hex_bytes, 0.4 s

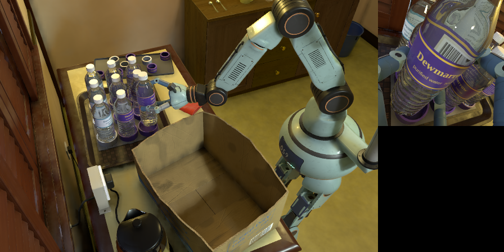R -143 848 932, -97 22 11, 11 2 99, 73, tips 0 -51 148, 37 19 147, -37 19 146. Base. Camera 1021, 0 73 69, 100 0 0

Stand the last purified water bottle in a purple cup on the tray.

76B8488487C68557BE967800800800800800800800800800800800800
